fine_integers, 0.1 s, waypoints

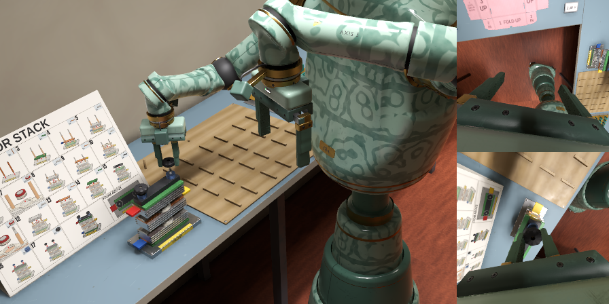R 453 -277 207, 0 1 -100, -86 50 1, 32. L 427 254 527, 0 0 -100, 0 -100 0, 110. Base. Camera 880 987 1068, -36 -76 -54, -88 47 -8
45342,-27652,20714,-15620,27225,189,3235,42693,25442,52660,31402,19,-57,11000,0,0,0

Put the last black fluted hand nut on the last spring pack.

45382,-27619,19384,-15635,27307,83,0,42664,25453,52589,31416,15,-13,11000,21,-1,2
